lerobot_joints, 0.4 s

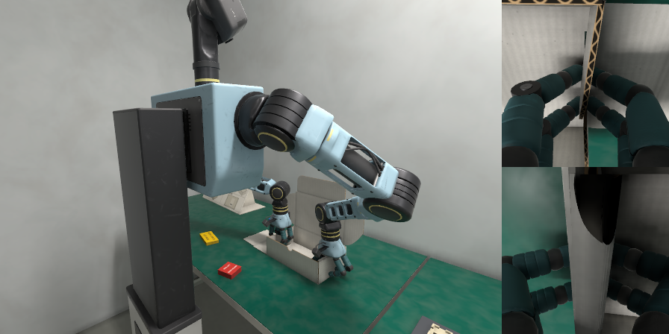R joints 51 35 -94 89 52 -72 -25, 396 -164 819, 1 -12 -99, 1 99 -12, 7, tips 19 -5 107, 19 19 109, -19 18 108, -19 -4 105. L joints 44 26 -82 89 47 -76 -26, 401 77 844, 3 0 -100, 1 100 0, 0, tips 17 5 130, 19 -8 130, -19 -6 130, -19 7 130. Torso joints 844. Base. Camera -298 -567 1337, 64 75 -19, 76 -65 -2
{"right_j1.pos": 50.7, "right_j2.pos": 34.5, "right_j3.pos": -93.7, "right_j4.pos": 89.3, "right_j5.pos": 52.0, "right_j6.pos": -71.6, "right_j7.pos": -24.6, "right_grip.pos": 7, "right_thumb_x.pos": 18.6, "right_thumb_y.pos": -4.5, "right_thumb_z.pos": 106.7, "right_index_x.pos": 18.6, "right_index_y.pos": 19.1, "right_index_z.pos": 108.7, "right_middle_x.pos": -18.6, "right_middle_y.pos": 18.4, "right_middle_z.pos": 108.1, "right_ring_x.pos": -18.6, "right_ring_y.pos": -4.1, "right_ring_z.pos": 105.4, "left_j1.pos": 43.9, "left_j2.pos": 26.2, "left_j3.pos": -81.6, "left_j4.pos": 89.0, "left_j5.pos": 47.4, "left_j6.pos": -76.3, "left_j7.pos": -26.1, "left_grip.pos": 0, "left_thumb_x.pos": 17.5, "left_thumb_y.pos": 4.5, "left_thumb_z.pos": 129.6, "left_index_x.pos": 18.6, "left_index_y.pos": -7.7, "left_index_z.pos": 130.4, "left_middle_x.pos": -18.6, "left_middle_y.pos": -5.7, "left_middle_z.pos": 130.1, "left_ring_x.pos": -18.6, "left_ring_y.pos": 6.5, "left_ring_z.pos": 130.0, "t1.pos": 844.0, "forward.pos": 0.0, "left.pos": 0.0, "turn_left.pos": 0.0}

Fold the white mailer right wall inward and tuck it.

{"right_j1.pos": 50.2, "right_j2.pos": 31.7, "right_j3.pos": -94.6, "right_j4.pos": 85.7, "right_j5.pos": 51.0, "right_j6.pos": -72.6, "right_j7.pos": -24.3, "right_grip.pos": 2, "right_thumb_x.pos": 18.6, "right_thumb_y.pos": -0.9, "right_thumb_z.pos": 106.1, "right_index_x.pos": 18.6, "right_index_y.pos": 17.3, "right_index_z.pos": 106.0, "right_middle_x.pos": -18.6, "right_middle_y.pos": 17.3, "right_middle_z.pos": 106.1, "right_ring_x.pos": -18.6, "right_ring_y.pos": 0.3, "right_ring_z.pos": 105.3, "left_j1.pos": 43.9, "left_j2.pos": 25.8, "left_j3.pos": -81.6, "left_j4.pos": 87.4, "left_j5.pos": 47.8, "left_j6.pos": -75.9, "left_j7.pos": -26.9, "left_grip.pos": 0, "left_thumb_x.pos": 18.7, "left_thumb_y.pos": -18.1, "left_thumb_z.pos": 115.9, "left_index_x.pos": 18.6, "left_index_y.pos": 26.7, "left_index_z.pos": 106.0, "left_middle_x.pos": -18.6, "left_middle_y.pos": 27.2, "left_middle_z.pos": 105.3, "left_ring_x.pos": -18.6, "left_ring_y.pos": -26.4, "left_ring_z.pos": 105.5, "t1.pos": 842.3, "forward.pos": 0.0, "left.pos": 0.1, "turn_left.pos": 0.0}
